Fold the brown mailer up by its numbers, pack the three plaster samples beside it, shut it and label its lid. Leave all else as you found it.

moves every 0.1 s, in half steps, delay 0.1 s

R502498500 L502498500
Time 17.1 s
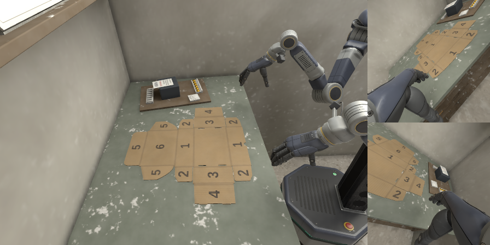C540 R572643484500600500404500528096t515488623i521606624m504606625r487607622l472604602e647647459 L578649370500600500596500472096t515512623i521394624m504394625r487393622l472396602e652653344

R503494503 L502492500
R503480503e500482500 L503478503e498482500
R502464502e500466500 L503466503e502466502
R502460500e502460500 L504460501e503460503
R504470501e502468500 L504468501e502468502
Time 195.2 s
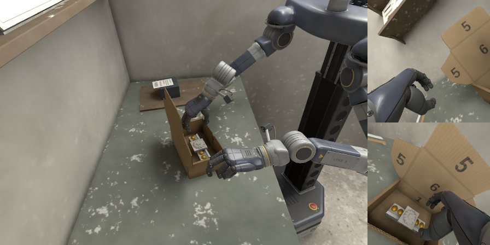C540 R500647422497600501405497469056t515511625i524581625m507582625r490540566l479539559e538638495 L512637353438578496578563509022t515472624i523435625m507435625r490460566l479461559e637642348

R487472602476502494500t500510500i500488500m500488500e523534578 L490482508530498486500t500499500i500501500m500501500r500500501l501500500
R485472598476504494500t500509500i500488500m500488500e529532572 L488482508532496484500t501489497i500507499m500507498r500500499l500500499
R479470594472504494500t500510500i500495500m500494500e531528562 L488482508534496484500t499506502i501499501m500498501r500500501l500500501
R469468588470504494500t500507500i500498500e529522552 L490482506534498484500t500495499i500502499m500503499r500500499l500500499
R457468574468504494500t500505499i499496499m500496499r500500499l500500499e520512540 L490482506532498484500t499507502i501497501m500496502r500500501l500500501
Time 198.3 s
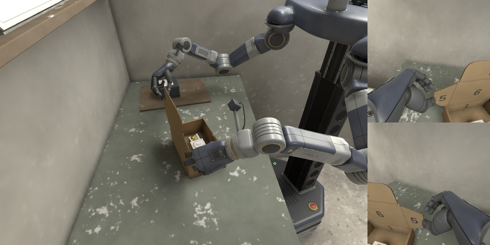C540 R467629456507577436402493480017t515531624i523563625m506563625r490540566l479539560e542637532 L498629363467576556590507544018t515470624i524437625m506437625r490460566l478461560e611624342

hold
hold
R504500496t500501500m500499500 L500498504t500498500i500501500m500501500
R508506478t500504499 L492504520t500496499i499501500m500502499
R512512458t501514496i499495499m500494498r500500498l500500498 L482512540500502500500t501486496i499506498m500506497r500500498l500500498e482498506
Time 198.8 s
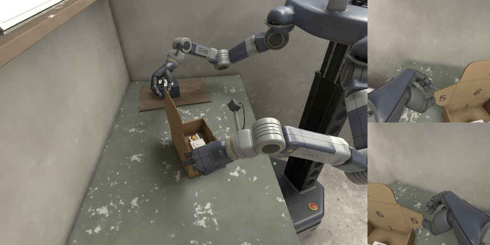C540 R467629455507577436402493480017t515531624i523563625m506563625r490540566l479539560e541634536 L498629363467576556590507544017t515470625i524438625m506437625r490460566l478461560e611624342

R513514448t500503499i500499500m500499499r499500500l501500500 L479516548t500495499i499502499m500502499r499500500l501500500
R511514452t501511497i500495499m500494498r500500498l500500499 L481514546t501489496i499505498m500505498r500500498l501500498
R510508470t502517493i499491497m499491496r500500497l501500497 L488508530t502484493i499508497m499508497r500500497l501500497
Rt503520491i499490496m499490495l501500497 Lt502483493i499509497m499508497
Rt500489503i501503501m500503502r500500502l500500502 Lt502491497i499505499m500505499r500500497l500500497
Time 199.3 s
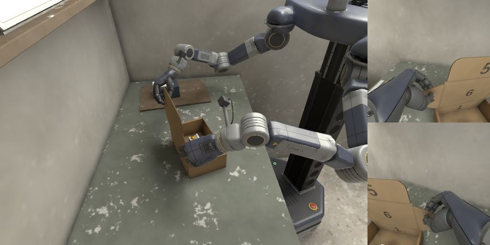C540 R469633444507577436402493480000t515544621i523557624m506558623r490540564l479539558e540635531 L492633373467576556590507543000t515457621i523443623m506443623r490460564l479461557e606625344

Rt500494502i500502501m501501501l500500503 Lt502487495i499507498m500507497r500500497
Rt502511496i499494498m500494498r500501500l500501500 Lt504476487i498514494m499513493l500499498
Rt504530485i497485494m499485493r500500497l501500497 Lt504473484i498515493m499514492r500499497l501499498
Rt504531482i497484493m499484492r500500497l501500497 Lt505472484i497516493m499516492l500499498
Rt504529483i498484493m499484491r500500497l501500498 Li496517493r500499498l500499498
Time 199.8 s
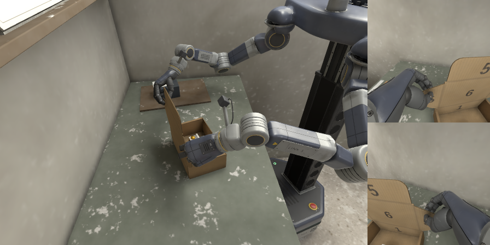C540 R469633444507577436402493480000t516544621i523556624m506557624r490541564l479539557e540635531 L493633373467576556590507543000t515456621i524444624m506443623r490460559l479460554e606625344

R506500504500504500500r500500497l500500498 L506498504500498500500
R512498502500508500500l500500498 L512500508500494500500t505472484r499499499l500499499
R522498500500512500500t503529483r500500497l500500498e506504508 L518502512500486500500
R532500498500520500500l500501498 L524502518500480500500
R538502496500526498500 L528504526500474498500r500499499
